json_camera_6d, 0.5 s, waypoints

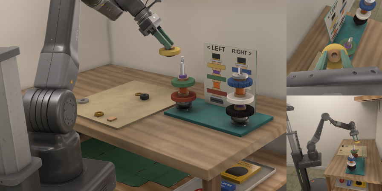R 92 -184 1715, 67 74 8, -25 33 -91, 34. Base. Camera 617, -6 -95 -32
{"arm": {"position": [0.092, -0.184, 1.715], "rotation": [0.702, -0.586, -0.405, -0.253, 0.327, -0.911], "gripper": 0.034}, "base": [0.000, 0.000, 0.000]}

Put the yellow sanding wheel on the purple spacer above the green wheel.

{"arm": {"position": [0.127, -0.185, 1.640], "rotation": [0.673, -0.561, -0.482, -0.360, 0.321, -0.876], "gripper": 0.028}, "base": [0.000, 0.000, 0.000]}
